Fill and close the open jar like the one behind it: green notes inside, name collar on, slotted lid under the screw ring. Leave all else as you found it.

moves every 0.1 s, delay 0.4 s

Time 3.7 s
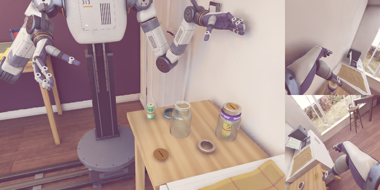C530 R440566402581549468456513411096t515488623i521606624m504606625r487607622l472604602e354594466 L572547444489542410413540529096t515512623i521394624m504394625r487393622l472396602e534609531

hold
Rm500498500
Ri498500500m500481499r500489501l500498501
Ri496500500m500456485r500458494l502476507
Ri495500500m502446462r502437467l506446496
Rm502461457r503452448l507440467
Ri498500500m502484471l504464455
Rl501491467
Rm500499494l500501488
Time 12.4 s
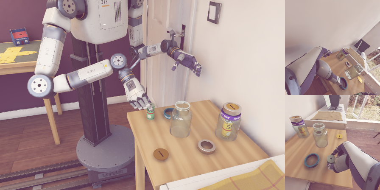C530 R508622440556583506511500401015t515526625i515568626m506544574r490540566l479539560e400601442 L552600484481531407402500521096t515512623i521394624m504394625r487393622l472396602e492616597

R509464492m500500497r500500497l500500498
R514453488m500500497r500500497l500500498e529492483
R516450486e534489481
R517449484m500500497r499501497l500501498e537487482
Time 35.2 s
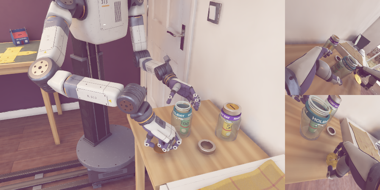C530 R517629386496600501599504485030t515516610i516577609m506544565r490542557l479542552e419577418 L541615435481531407402500520096t515510623i521396624m504396625r487395622l472397603e498615561

R513453518500495500500e511482492
R515457521500495500500
R520467528500495500500
R525482534501496500500
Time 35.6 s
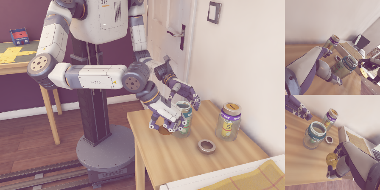C530 R521612391496600500599504490030t515516610i516577609m506544565r490542557l479542552e420573415 L541615435481531407402500520096t515510623i521396624m504396625r487395622l472397603e498615561

R526493536501496500500
R524500533500496500500
R517502523
R510502514500499500500
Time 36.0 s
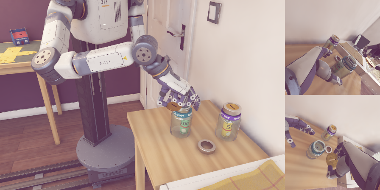C530 R528596401497600500600503497030t515516610i516577609m506544565r490542557l479542552e426567413 L541615435481531407402500520096t515510623i521396624m504396625r487395622l472397603e498615561

R504501507
hold
R501500500
hold
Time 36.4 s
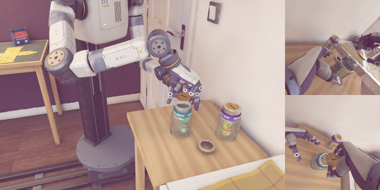C530 R537595413496600500600504501030t515516610i516577609m506545565r490542557l479542552e435568415 L541615435481531407402500520096t515510623i521396624m504396625r487395622l472397603e498615561

hold
hold
hold
hold
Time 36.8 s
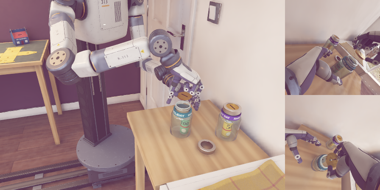C530 R538596414496600500600504502030t515516610i516577609m506545565r490542557l479542552e437568416 L541615435481531407402500520096t515510623i521396624m504396625r487395622l472397603e498615561

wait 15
R499507502
R499513503
R499517503
R500515502
R499513501
R500510500
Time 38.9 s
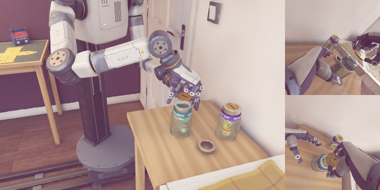C530 R538598415496600500600504502030t515516610i516577609m506545565r490542557l479542552e436569416 L541615435481531407402500520096t515510623i521396624m504396625r487395622l472397603e498615561

R500508500
R500507500
hold
R500503500t501503500i500498500
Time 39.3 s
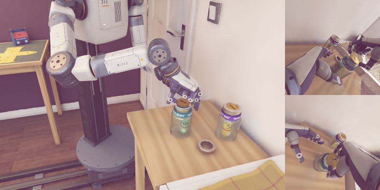C530 R537604415496600500600504502030t515516610i516577609m506545565r490542557l479542552e435571417 L541615435481531407402500520096t515510623i521396624m504396625r488395622l472397603e498615561

hold
hold
R500502500
hold
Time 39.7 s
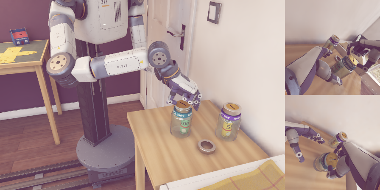C530 R537605415497600500600503502030t515516610i516578609m506545565r490542557l479542552e435572418 L541615435481531407402500520096t515510623i521396624m504396625r487395622l472397603e498615561

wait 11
R500501500t501502500
R500500500t501501500i500499500
R500499500t500500501i500500501
R500498500t499498504i500503504
R500497500t499497507i500504508
R500496500t500491512i500509513m500499503r500500502l500499502
R500494500t500484511i500513511m500500506r500500504l500498503
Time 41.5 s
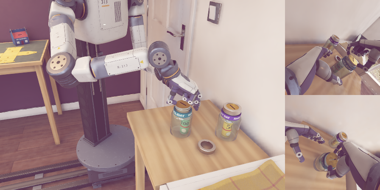C530 R537605415496600500600504502031t516516610i516578610m506545565r490542557l479542552e435572418 L541615435481531407402500520096t515510623i521396624m504396625r487395622l472397603e498615561

R500492500t501487506m500499507r500500504l500499502
R500490500t501491501i500508501m500500506r500498505l500500502
R502488498t500496500i500504500l500500502
R510488489500501500500r500499503
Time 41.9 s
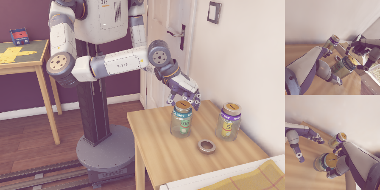C530 R537604415496600500600504502043t515508621i515588623m506544566r490542559l478541554e435572417 L541615435481531407402500520096t515510623i521396624m504396625r487395622l472397603e498615561

R520490479500503499500m500500501r500500502l500500502
R530493469500505499500
R534500464500506499500
R530518468499506499500l501500501
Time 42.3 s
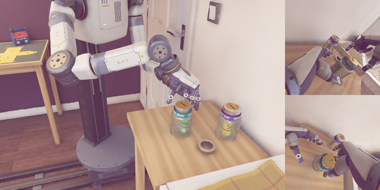C530 R538600415497600500600503502060t515496624i515598626m506544573r490540564l478540556e436570417 L541615435481531407402500520096t515510623i521396624m504396625r487395622l472397603e498615561

R523537475499507498500
R516546482499506498500
R511544486499505499500l500499501
R508532491499504499500
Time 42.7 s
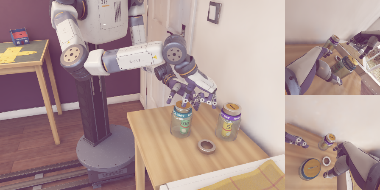C530 R550598402498600501600502494060t515496625i515598626m506544574r490541566l478540558e447566419 L541615435481531407402500520096t515510623i521396624m504396625r488395622l472397603e498615561

R505520495499503499500
R502510497l501500500
R500505498
hold
